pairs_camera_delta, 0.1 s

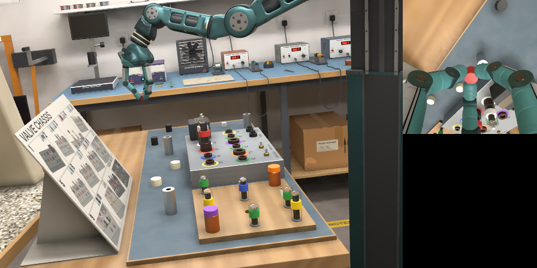R -184 -124 1451, 10 96 26, 98 -15 16, 12, tips 0 -13 152, 13 8 152, -13 7 152. Base. Camera 452, -10 -96 -26

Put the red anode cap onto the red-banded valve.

position x=+28 y=+3 z=-27 rotation rx=-0.4 ry=-1.3 rz=-0.1 grip=-12 thumb thumb_x=+0 thumb_y=+9 thumb_z=-5 index index_x=-13 index_y=-6 index_z=-7 middle middle_x=+13 middle_y=-6 middle_z=-7 | base forward=+0 left=+0 turn_left=+0.0
